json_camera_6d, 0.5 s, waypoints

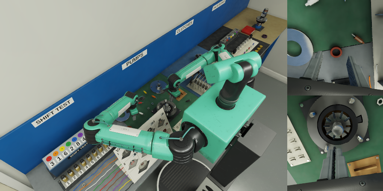R 213 30 1430, 3 64 77, -61 -60 52, 3. L -78 147 1351, 2 64 77, 40 70 -59, 45. Base. Camera 1273, -2 -64 -77
{"right": {"position": [0.213, 0.030, 1.430], "rotation": [-0.792, 0.483, -0.373, -0.610, -0.600, 0.517], "gripper": 0.003}, "left": {"position": [-0.078, 0.147, 1.351], "rotation": [0.918, -0.316, 0.239, 0.396, 0.704, -0.590], "gripper": 0.045}, "base": [0.000, 0.000, 0.000]}

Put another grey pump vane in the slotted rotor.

{"right": {"position": [0.205, 0.061, 1.487], "rotation": [-0.704, 0.555, -0.442, -0.710, -0.534, 0.459], "gripper": 0.000}, "left": {"position": [-0.078, 0.147, 1.352], "rotation": [0.918, -0.316, 0.240, 0.396, 0.704, -0.590], "gripper": 0.045}, "base": [0.000, 0.000, 0.000]}
